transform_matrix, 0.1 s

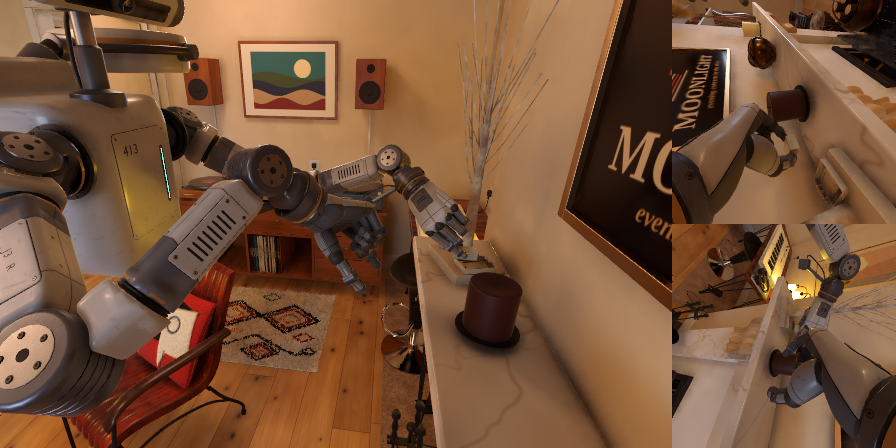R 495 -95 137, 56 -14 -81, 26 96 1, 36, tips 15 11 124, 15 82 125, 6 44 74, -10 40 66, -21 39 59. L 664 91 97, 74 2 -67, -3 100 0, 11, tips 15 -27 124, 16 -62 126, 6 -44 65, -10 -41 58, -22 -41 52. Camera 512 -558 408, -13 91 -39, 99 14 1
right matrix: -0.782 0.265 0.565 0.495 0.224 0.964 -0.143 -0.095 -0.582 0.015 -0.813 0.137; gripper: 0.036; thumb: 0.015 0.011 0.124; index: 0.015 0.082 0.125; middle: 0.006 0.044 0.074; ring: -0.010 0.040 0.066; little: -0.021 0.039 0.059
left matrix: -0.674 -0.027 0.738 0.664 -0.019 1.000 0.019 0.091 -0.738 -0.001 -0.675 0.097; gripper: 0.011; thumb: 0.015 -0.027 0.124; index: 0.016 -0.062 0.126; middle: 0.006 -0.044 0.065; ring: -0.010 -0.041 0.058; little: -0.022 -0.041 0.052

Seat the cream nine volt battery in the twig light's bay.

right index: 0.015 0.081 0.125; ring: -0.010 0.040 0.065
left matrix: -0.663 -0.168 0.730 0.675 -0.111 0.986 0.126 0.104 -0.741 0.003 -0.672 0.098; gripper: 0.000; thumb: 0.017 -0.047 0.118; index: 0.019 -0.042 0.118; middle: 0.006 -0.044 0.064; ring: -0.010 -0.041 0.057; little: -0.021 -0.041 0.051
